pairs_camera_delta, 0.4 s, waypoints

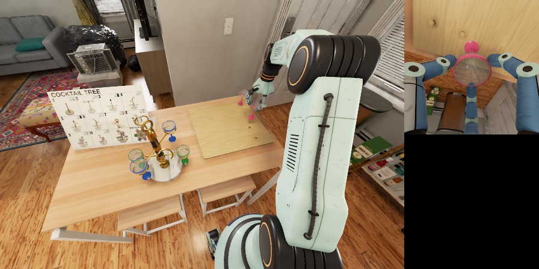R 287 -159 756, 0 61 79, -10 -79 60, 53, tips 0 -33 146, 30 17 146, -30 17 146. Base. Head -16 52. Camera 1550, 0 -62 -79

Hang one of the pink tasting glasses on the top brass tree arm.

position x=-78 y=-10 z=-123 rotation rx=-0.3 ry=+0.4 rz=+0.3 grip=-14 thumb thumb_x=+0 thumb_y=+11 thumb_z=-3 index index_x=-14 index_y=-8 index_z=-5 middle middle_x=+14 middle_y=-8 middle_z=-5 | base forward=+0 left=+0 turn_left=+0.0
